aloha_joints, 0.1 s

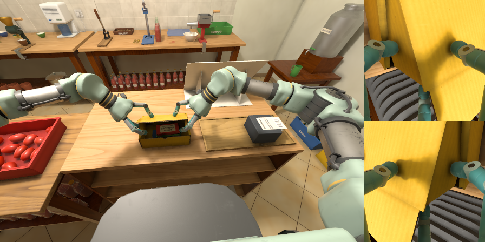R joints 82 39 -84 101 -96 71 -13, 500 -49 981, -1 60 -80, -63 -62 -46, 74, tips 0 -45 147, 39 23 147, -39 22 146. L joints 92 46 -99 99 -80 65 -28, 502 115 981, -3 -60 -80, 61 -64 46, 74, tips 0 45 147, 39 -22 146, -39 -23 146. Torso joints 379. Base. Camera 106 -7 1413, 68 -7 -73, -9 -100 0
[1.605, 0.804, -1.722, 1.736, -1.399, 1.137, -0.481, 0.52, 0.000, 0.045, 0.147, 0.039, -0.022, 0.146, -0.039, -0.023, 0.146, 1.432, 0.678, -1.464, 1.770, -1.680, 1.238, -0.234, 0.52, 0.000, -0.045, 0.147, 0.039, 0.023, 0.147, -0.039, 0.022, 0.146, 0.379, 0.000, 0.000, 0.000]

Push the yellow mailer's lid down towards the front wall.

[1.604, 0.802, -1.722, 1.735, -1.398, 1.137, -0.482, 0.52, 0.000, 0.045, 0.146, 0.039, -0.021, 0.147, -0.039, -0.023, 0.147, 1.432, 0.683, -1.463, 1.771, -1.677, 1.240, -0.240, 0.50, 0.000, -0.044, 0.147, 0.037, 0.021, 0.147, -0.039, 0.022, 0.146, 0.379, 0.000, 0.000, 0.000]
